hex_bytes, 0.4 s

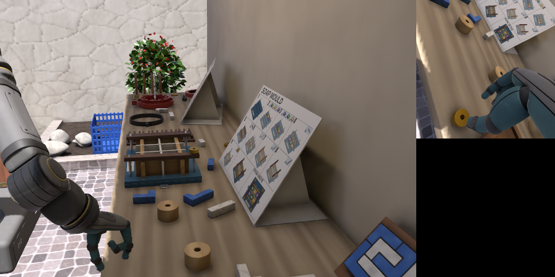R -171 419 570, 0 100 0, 76 0 64, 22, tips 13 15 105, 13 63 106, 5 37 63. Base. Camera 490, 0 32 95, 100 0 0

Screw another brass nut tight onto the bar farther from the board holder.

7BE7D7A2A800800800AEA80080080080080D800800800800800800800
